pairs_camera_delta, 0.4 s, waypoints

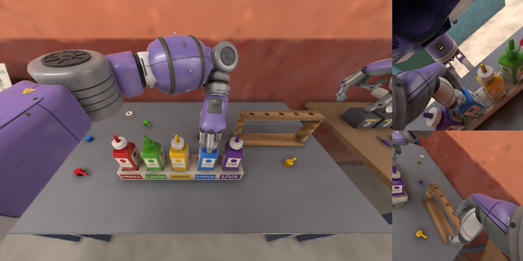R 442 -80 361, 1 71 71, -49 -61 62, 46, tips 15 16 124, 24 77 125, 6 77 125, -10 40 66. L 32 33 397, 1 71 70, 14 -70 70, 16, tips 21 -33 123, 23 -59 123, 5 -69 125, -10 -43 55. Base. Head 0 45. Camera 487, 0 -71 -71

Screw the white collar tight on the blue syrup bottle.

R: position x=+0 y=+0 z=+0 rotation rx=+0.0 ry=-0.1 rz=+0.1 grip=-1 thumb thumb_x=+0 thumb_y=+0 thumb_z=+0 index index_x=+0 index_y=+0 index_z=+0 ring ring_x=+0 ring_y=+0 ring_z=+0 | L: position x=+1 y=+0 z=+1 rotation rx=+0.7 ry=+6.5 rz=+7.5 grip=-16 thumb thumb_x=-3 thumb_y=-20 thumb_z=-7 index index_x=-1 index_y=+6 index_z=-1 middle middle_x=+0 middle_y=+17 middle_z=-6 ring ring_x=+0 ring_y=+0 ring_z=+0 | base forward=+0 left=+0 turn_left=+0.0
